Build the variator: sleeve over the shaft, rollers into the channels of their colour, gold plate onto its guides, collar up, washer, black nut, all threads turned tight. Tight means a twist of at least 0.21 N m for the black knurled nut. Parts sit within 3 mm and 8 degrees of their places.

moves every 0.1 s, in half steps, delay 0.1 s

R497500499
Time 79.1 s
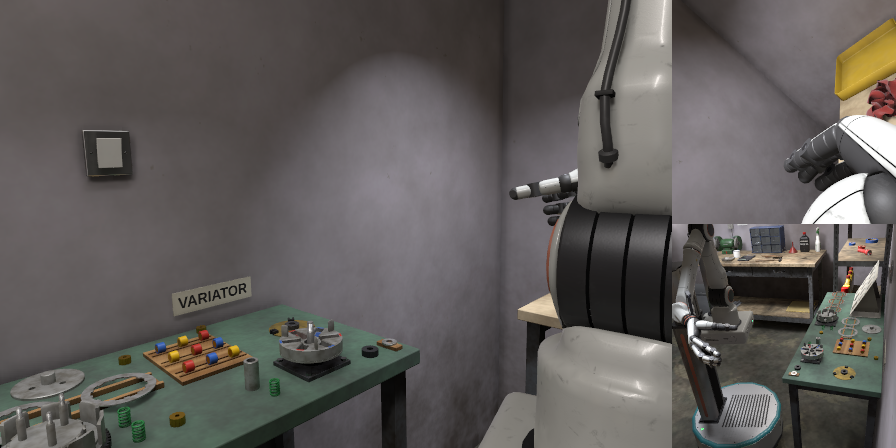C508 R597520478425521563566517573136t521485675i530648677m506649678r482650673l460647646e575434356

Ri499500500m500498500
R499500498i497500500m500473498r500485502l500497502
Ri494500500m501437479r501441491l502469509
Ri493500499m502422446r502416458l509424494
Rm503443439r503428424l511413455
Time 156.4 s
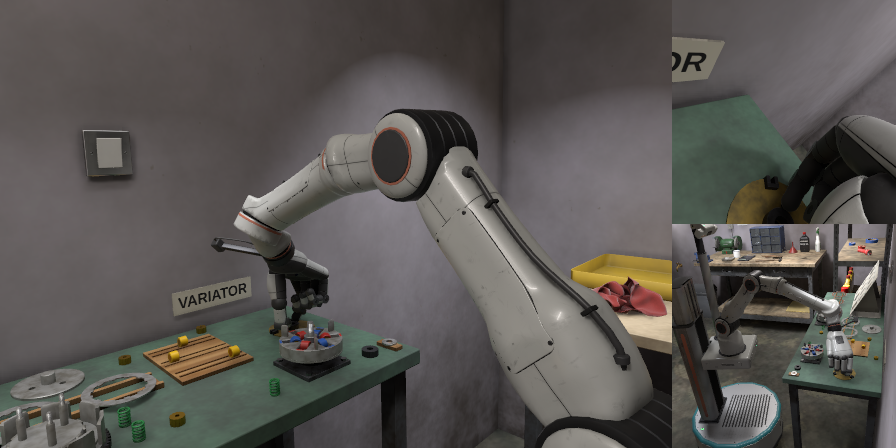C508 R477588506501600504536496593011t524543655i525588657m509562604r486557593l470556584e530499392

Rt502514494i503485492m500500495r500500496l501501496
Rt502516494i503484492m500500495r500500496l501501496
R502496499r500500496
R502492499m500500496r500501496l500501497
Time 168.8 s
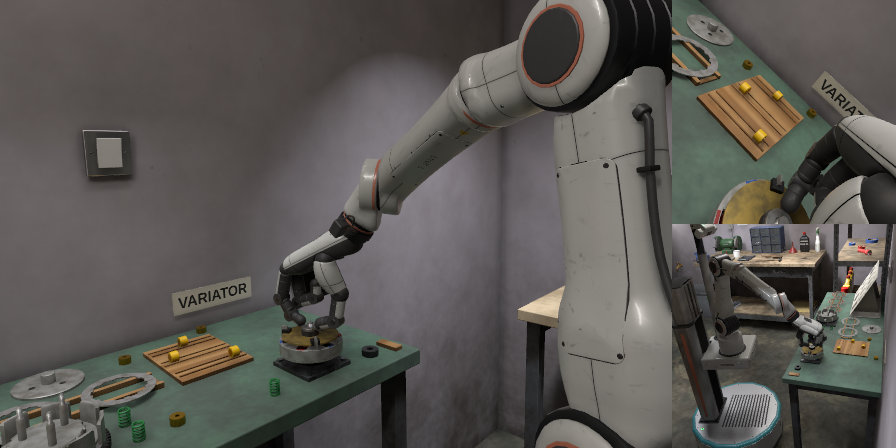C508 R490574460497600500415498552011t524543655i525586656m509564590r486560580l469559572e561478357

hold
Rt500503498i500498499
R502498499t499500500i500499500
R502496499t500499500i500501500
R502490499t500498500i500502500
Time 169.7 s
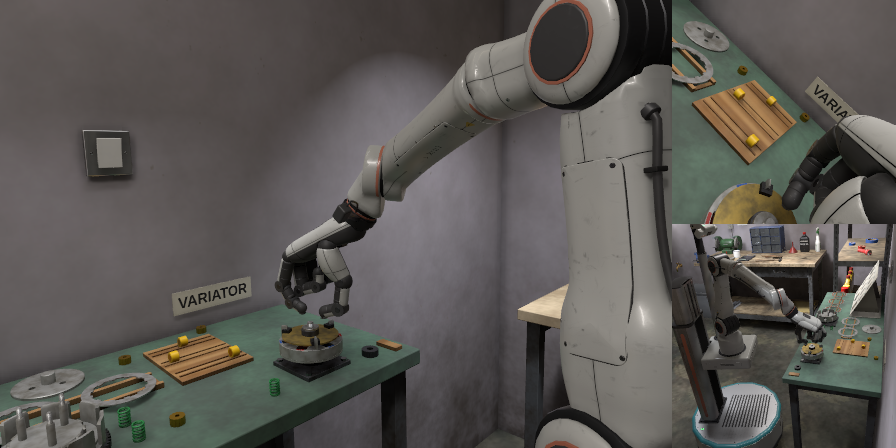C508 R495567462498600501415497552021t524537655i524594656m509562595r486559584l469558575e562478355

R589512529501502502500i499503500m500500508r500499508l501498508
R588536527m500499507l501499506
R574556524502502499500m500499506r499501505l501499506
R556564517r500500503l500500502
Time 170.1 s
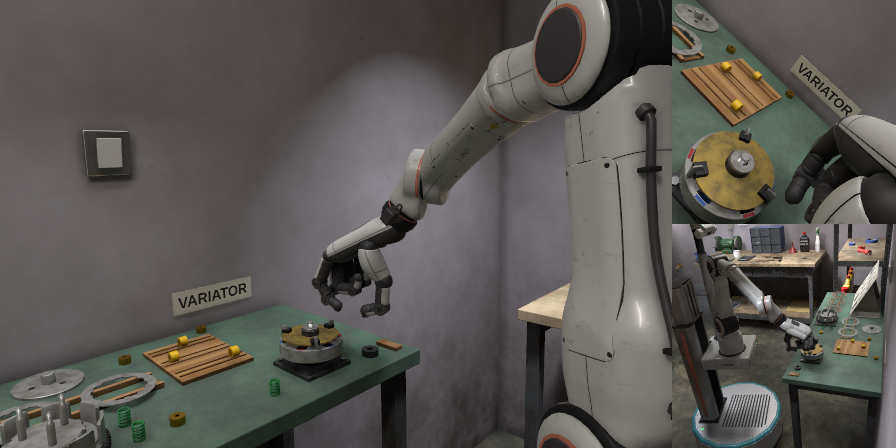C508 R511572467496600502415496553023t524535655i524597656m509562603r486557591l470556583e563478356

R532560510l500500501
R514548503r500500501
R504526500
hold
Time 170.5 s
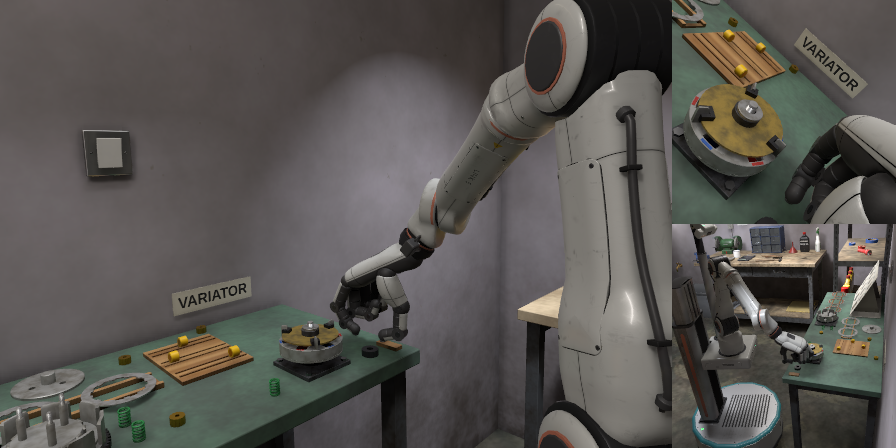C508 R517584469497600502416496554023t524535655i524597656m509562605r486557594l469556584e563479361

hold
hold
R499510498
R499522498
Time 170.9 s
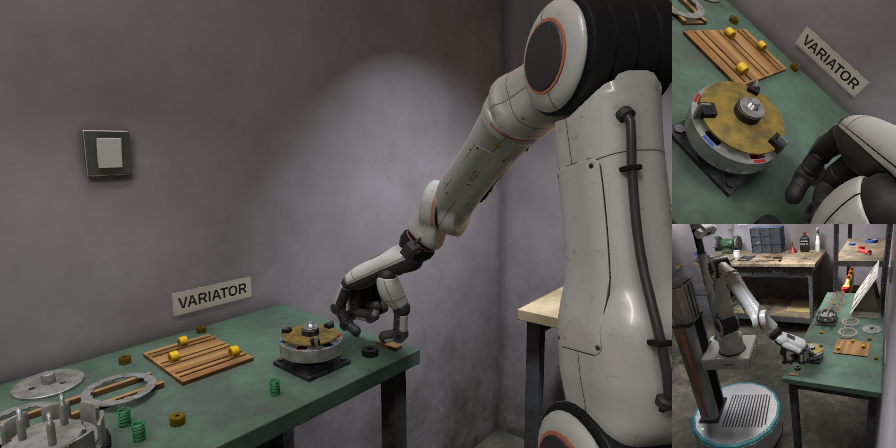C508 R517585469497600502416496554023t524535655i524597656m509562605r486557594l469556584e563479362

R500526500
R500524500
R502518499
R501512497
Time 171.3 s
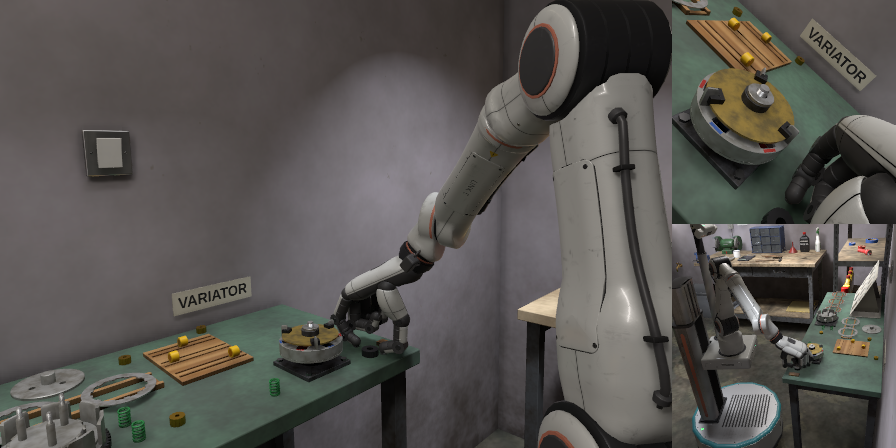C508 R517590469497600502416497554023t524535655i524597656m509562605r486557594l469556584e563479364

hold
hold
hold
Rt501506499i501495500
hold
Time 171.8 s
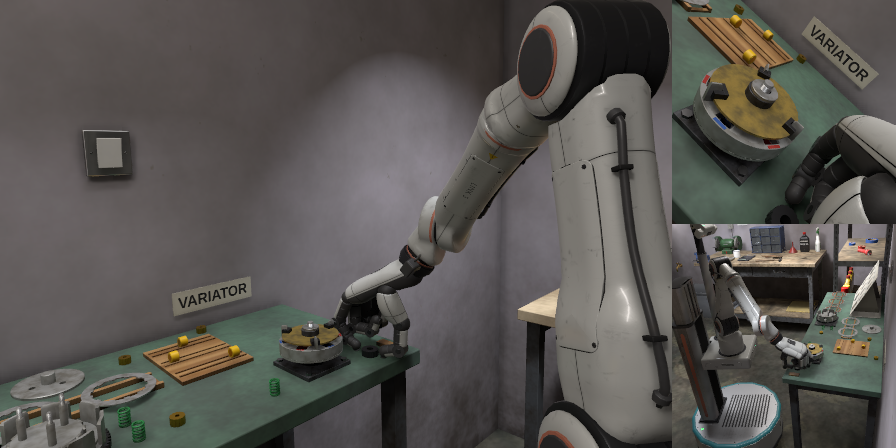C508 R517591469497600502416496554022t524536655i524596656m509562605r486557594l469556584e563480364

Ri501495500
Rt500502500i500495500
Ri500495500
Rt500501500i499500500
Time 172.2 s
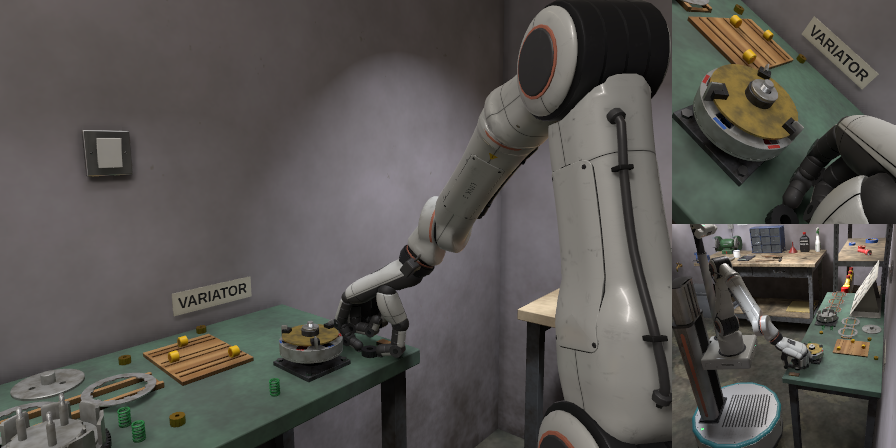C508 R517591469497600502416496554014t524541654i525590657m509562605r486557594l469556584e563480364

Rt500501499i501498498m500500499r500500499
Rt500505498i501494497m500500496r500500496l501500496
Rt501508497i502490496m500500495l501501496
Rm500500495r500500496
Rt501510497i501491497m500500495r500500496l501501496
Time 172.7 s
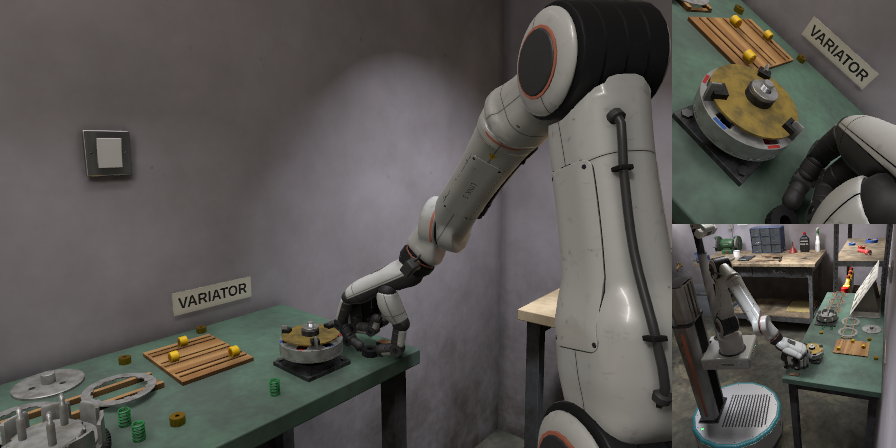C508 R517591469497600502416496554012t524542654i525588655m509562601r486557590l470556581e563480364

R500494500i501491497m500500496r500500496
R499476498500498500500m500500496r500501496l501501497
R496448498500496500500t501511496i502490497m500500496r500501496l500501497
R487420494500490500500
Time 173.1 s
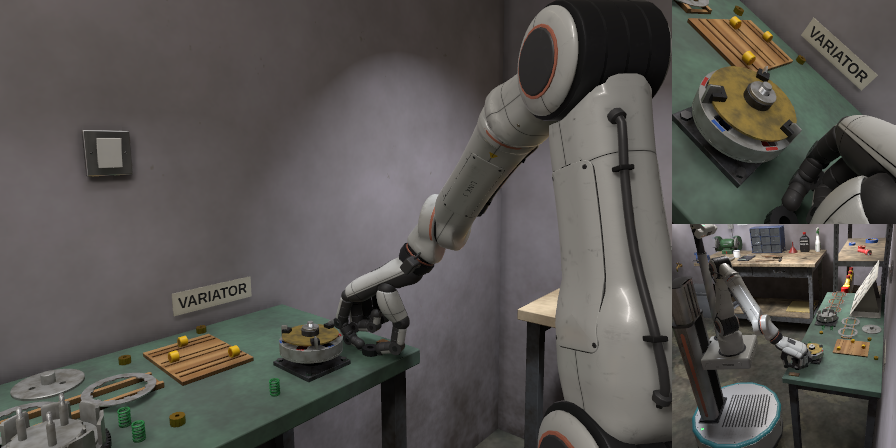C508 R517589469497600502415496553012t524542654i525588656m509562596r486557586l470557577e563479364

R472400489500484500500m500500496r499501496l500501497
R451400482500478500500
R427410475500474500500m500501497r499501497l500501497
R411440468498474501500
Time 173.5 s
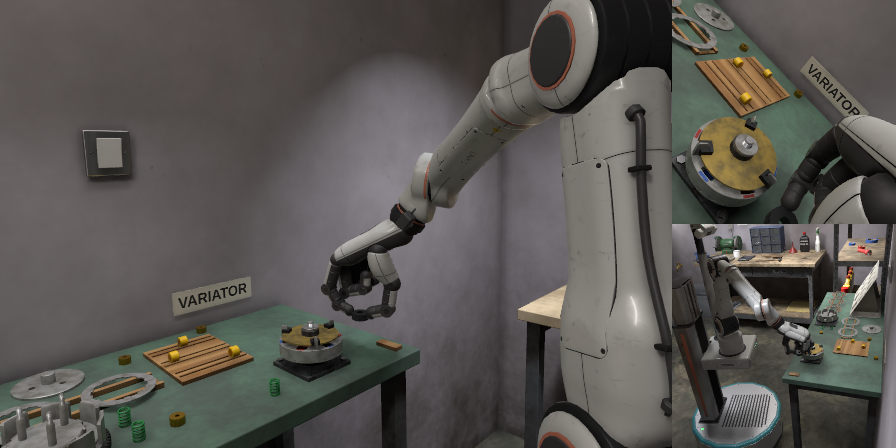C508 R509567466497600503409496541012t524542654i525588657m509562591r486558581l469559574e563478358

R405478465498478501500m500502498r500502499
R421516472498482501500
R454542484498488501500
R483542492499494503500
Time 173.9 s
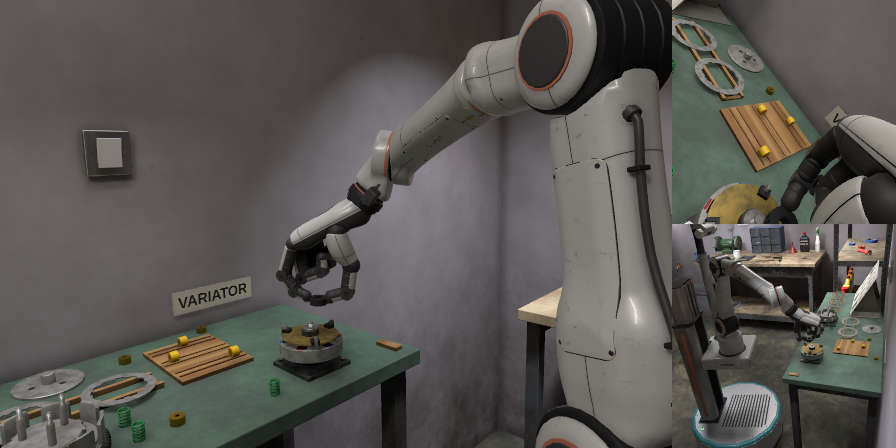C508 R491565460498600502404497526013t524542654i525588657m509564589r486560580l469559572e560479361

hold
R502502499
hold
hold
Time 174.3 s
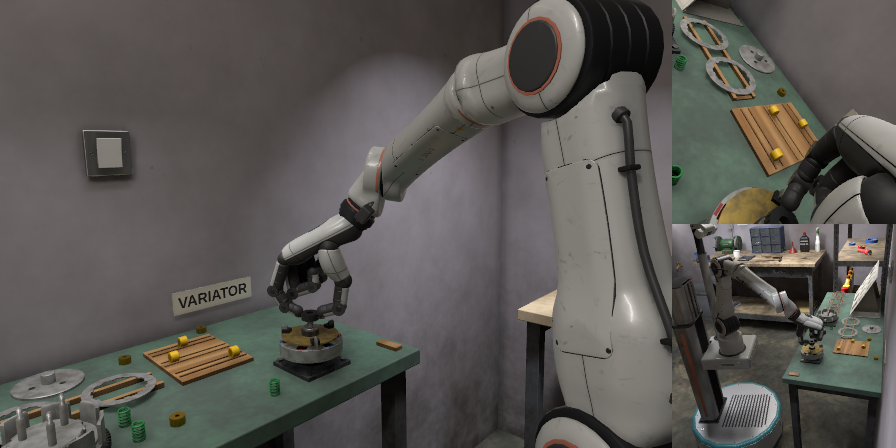C508 R490569460497600502403496525013t524542655i525588657m509564589r486560580l469559572e559479362

R500502500497500499500
R497506499495500496500
R497508499495500496500
R499508498
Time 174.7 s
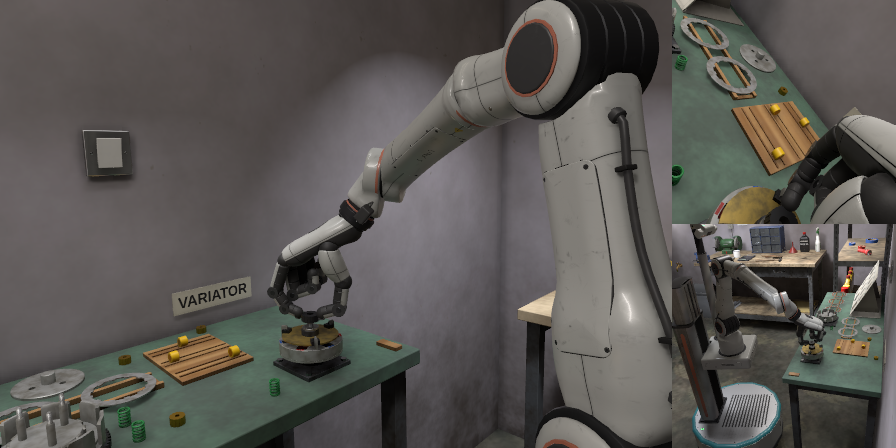C508 R490570459498600499403498525013t524542655i525588657m509564589r486560580l469559572e559480364

R502506499
hold
R500502500
R500498500
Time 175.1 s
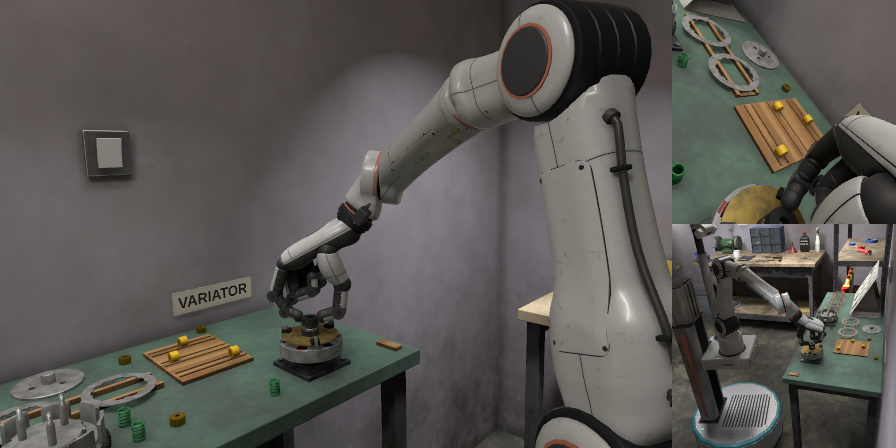C508 R490571460499600499403499525013t524542655i525587657m509564589r486560580l469559572e558480364

hold
Rt503511496i501491496r500501499
hold
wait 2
R499500498500522500500
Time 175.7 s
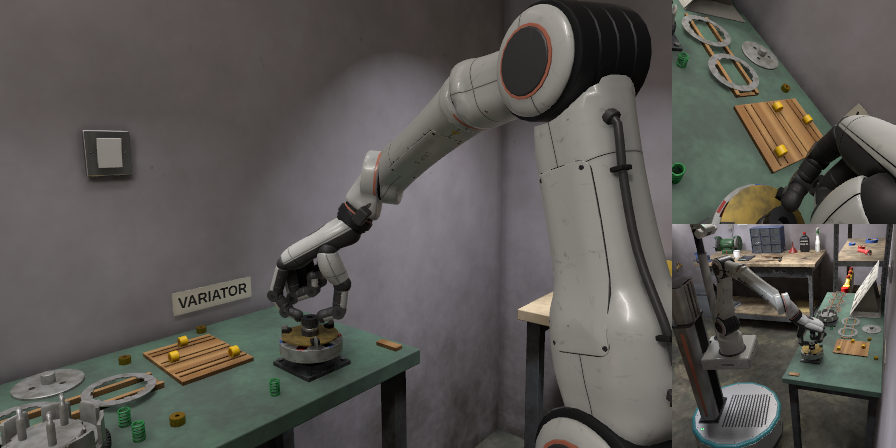C508 R490571460499600499403499525013t525541655i525587656m509564589r486561579l469559572e558480364

R502500499500546500500
R501498497501552502500
R501498497501548502500
R501500497502548499500
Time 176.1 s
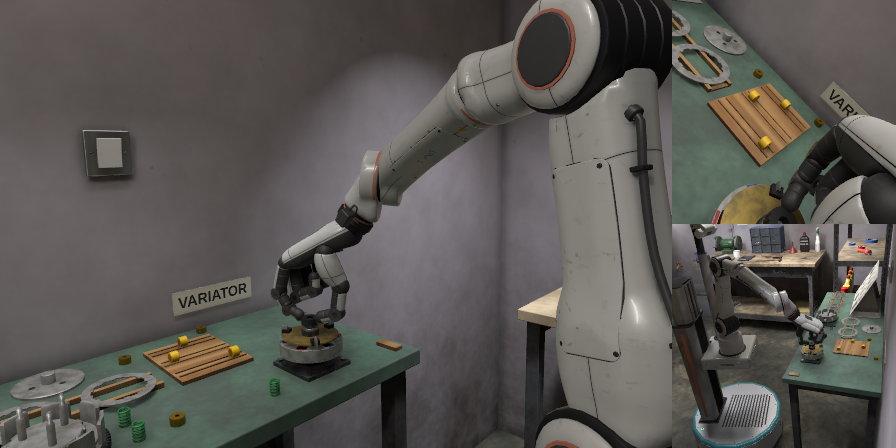C508 R490571460497600499415498553013t525541655i525587656m509564589r486561579l469559572e561478356

R501500497502548499500
R501500497502544499500
R501500497502542499500
R501500497502542499500
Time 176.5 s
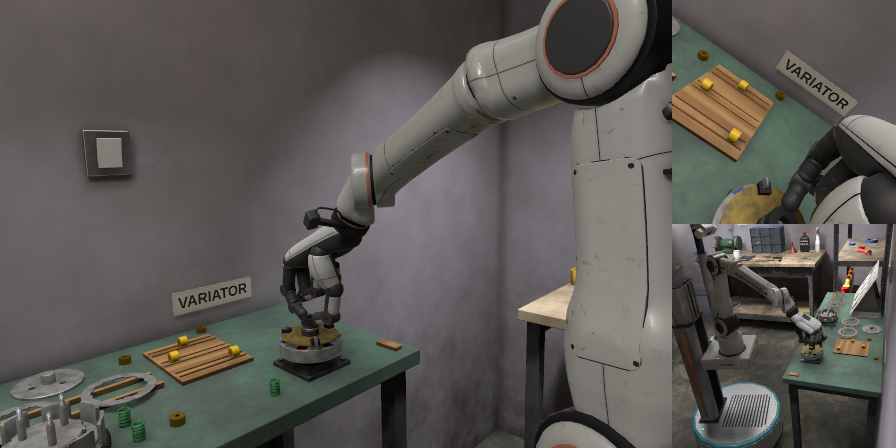C508 R490571460497600499438499579013t525542655i525588656m509564589r486561579l469559572e563478350

R501500497502540499500
R501500497502540499500
R501500497500542500500
R501500497500546500500
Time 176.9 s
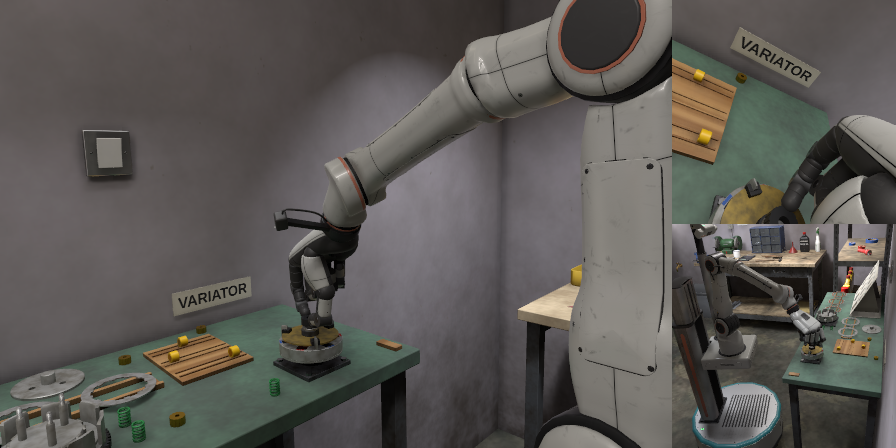C508 R490571459497600500465498594013t525542655i525588656m509564589r486561579l469559572e564478348

R501500497501546497500
R500500496501546497500
R500500496502554499500
R500500496502570499500
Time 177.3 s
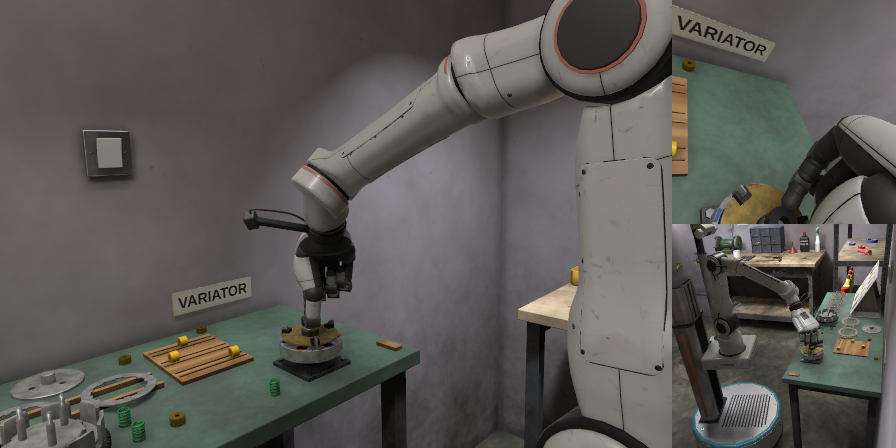C508 R491571459497600501501499600013t525542655i525588657m509564589r486561579l469559572e561478351

R500500496499580498500
R500500496499574498500
R500500496501556497500
R499500498499530498500
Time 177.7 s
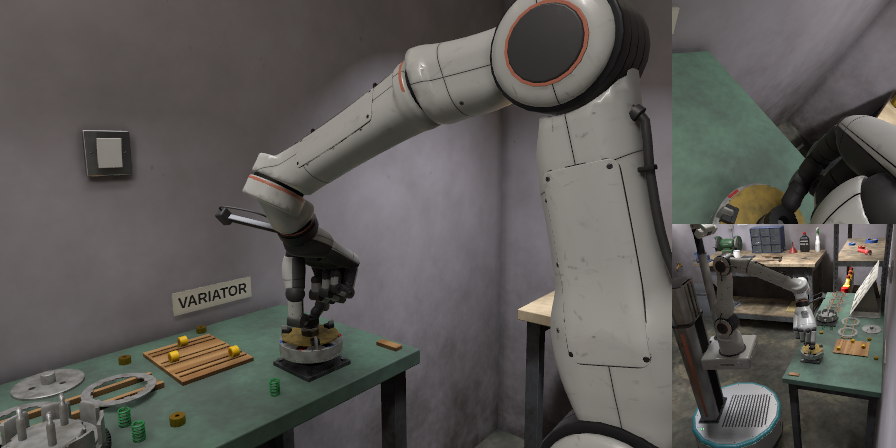C508 R491571459497600503548499588013t525542655i525588657m509564589r486561579l469559572e553479357

R499500498499510498500
hold
hold
R501498497t501508497i501493497
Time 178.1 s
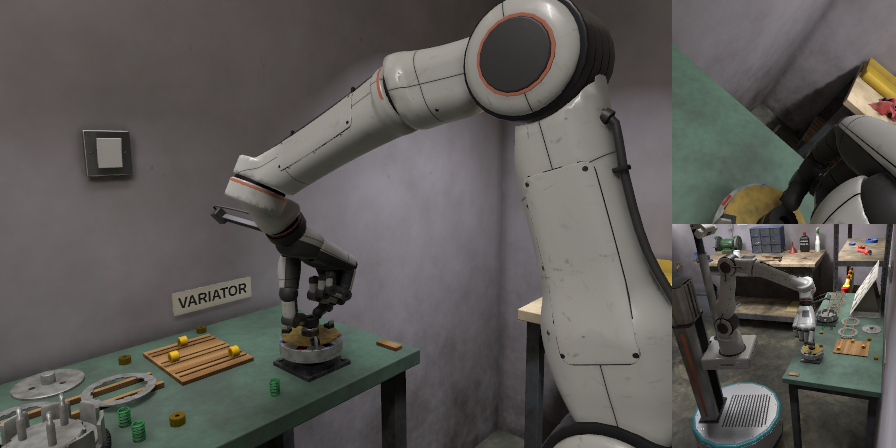C508 R491571459498600503559499581013t525542655i525588657m509564589r486561579l469559572e550480360

R501494497t500502499i500498499
R501490497t500499500i500501500
R500486500499498498500t500498500i500501500
R500484500499490498500t500497500i500502500
R500484500497480499500t499495500i499506500m500499504r500499502l500499502
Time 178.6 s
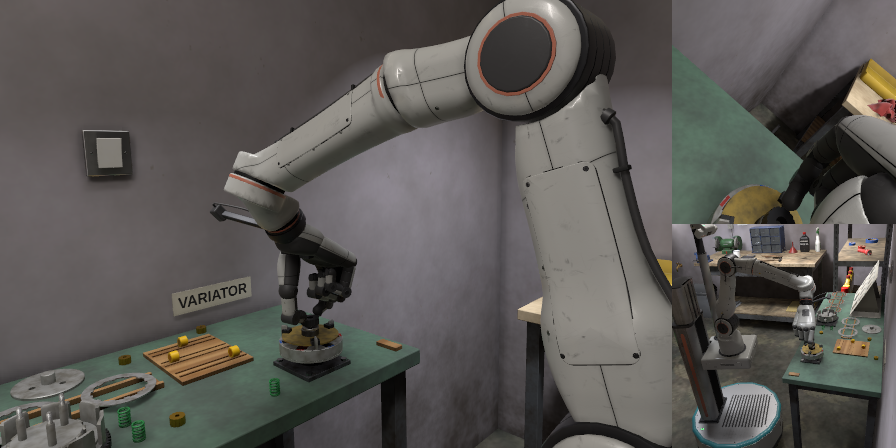C508 R491569459499600502558499582014t525541654i525589657m509564589r486561579l469559572e550480359

R502482499497470499500t498491501i498511500m500499508r500495505l501497507
R503486501499460498500t494487510i497514508m500500510r500497509l500498505
R503490501500454500500t496486517i497516518m500500509r500499505l501497505
R502494499498454501500t499486519i499510518m500499508r500500503l501499506
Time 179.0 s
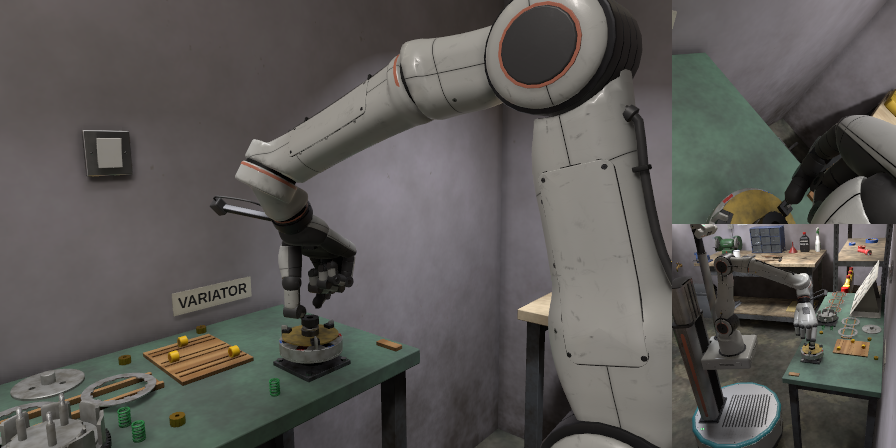C508 R491566459500600501535499594032t521530661i522603662m509563598r486557586l469557577e556478355

R502496499500454500500t503491512m500499506r500500503
R502498499500456500500t501496505i500504504l500501504
R502498499501462502500r500500503l500500502
R502498499499468503500t499500500r500500503l500500502
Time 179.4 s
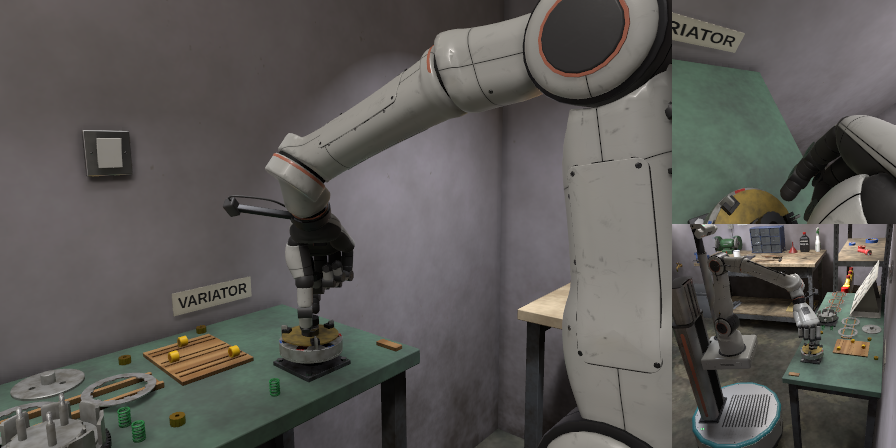C508 R491566459501600500502500600048t522519676i521613677m509562605r486557590l469556583e561478350

R502498499499482503500t500499500r500500503
R502500499501494502500r500500503
Rl501500500
hold
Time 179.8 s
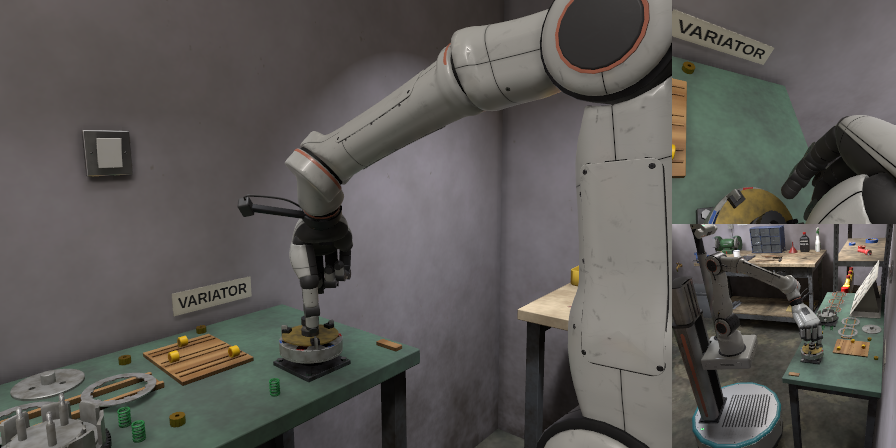C508 R491566459500600500490500599049t522518676i521615678m509562605r486557593l469556585e563478349

R502498499
R508500490501492502500
R519502481501482502500
R528502473501478502500
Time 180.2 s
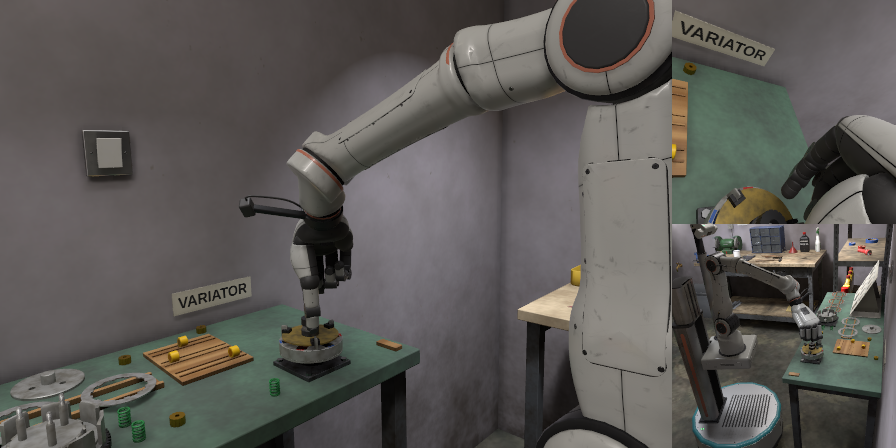C508 R492566457500600501486499599049t522518676i521615678m509562605r486557594l470556585e565477346

R532500468500478500500
R527498464500478500500
R518498465500480500500
R510500468498480501500
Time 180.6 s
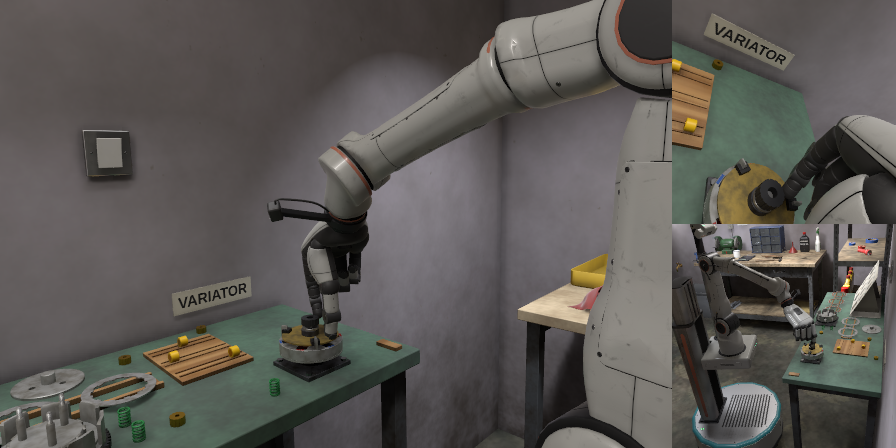C508 R497566451500600501471499596050t522518676i521617678m509562605r486557594l470556585e570478339

R504500469497478499500i502493500
R492502472497478499500i504490501
R478502476498476501500i505489501
R468506487497474502500i505494501
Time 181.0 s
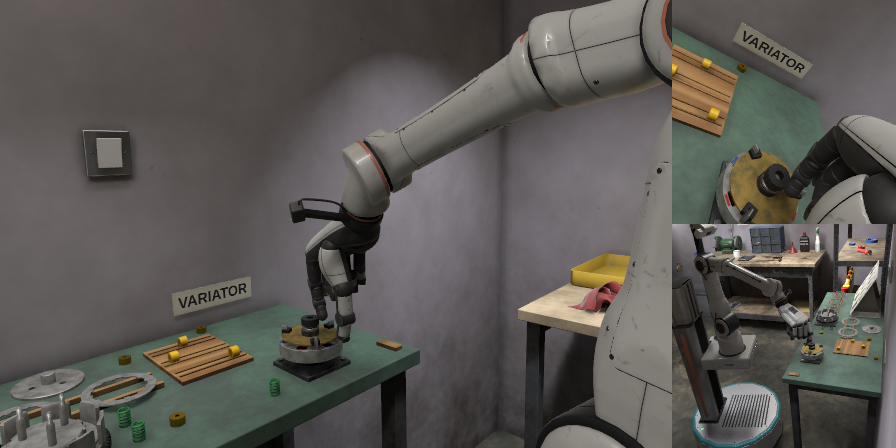C508 R500566446500600502457498590048t522518676i519612677m509562605r486557594l470556585e574479333

R468506501497472499500i504502501
R477504517497474499500i502504501
R484504527497476499500i501508501
R494502535498478501500i499510501
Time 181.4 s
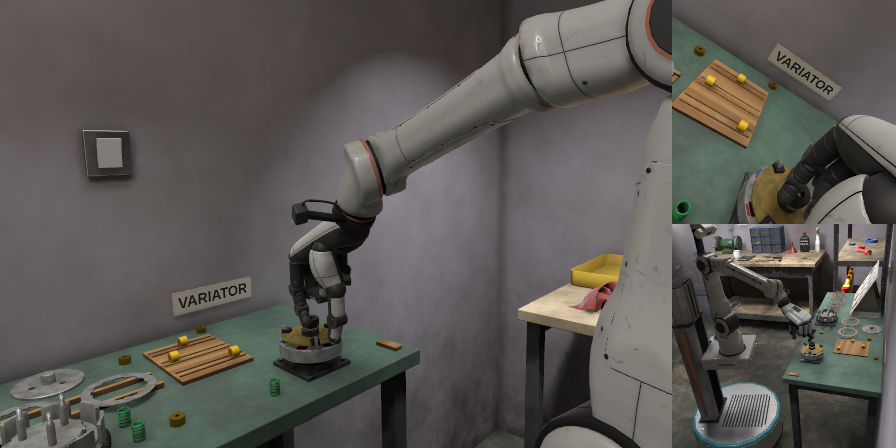C508 R494566446500600502440499580045t522518676i524606678m509562605r486557594l470556585e570478338

R505500537498480501500i499511500
R519500538498480501500i498511500
R530502536500480500500i498506499
R534500524500480500500
